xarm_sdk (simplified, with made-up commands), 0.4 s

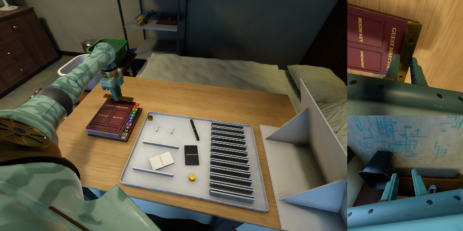R 23 -442 456, 10 -41 -91, 79 59 -18, 30. L 433 640 871, 0 -1 -100, 89 47 0, 23. Base. Head 39 46. Camera 134 51 1361, 54 44 -72, 63 -78 0
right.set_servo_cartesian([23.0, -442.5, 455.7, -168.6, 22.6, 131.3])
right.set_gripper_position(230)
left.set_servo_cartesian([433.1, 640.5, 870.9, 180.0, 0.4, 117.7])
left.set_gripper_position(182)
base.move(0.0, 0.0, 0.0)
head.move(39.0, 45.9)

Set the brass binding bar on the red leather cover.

left.set_servo_cartesian([432.3, 640.0, 860.4, 180.0, 0.4, 118.2])
left.set_gripper_position(3)
head.move(38.9, 46.0)
